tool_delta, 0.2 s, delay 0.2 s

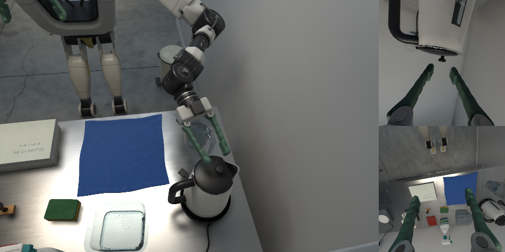R -390 389 605, 0 100 0, 98 0 18, 124. L 116 577 302, 46 28 -84, 88 0 48, 45. Camera 1746, 6 82 56, 100 -7 0

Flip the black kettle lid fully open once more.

R500500500 L500498502
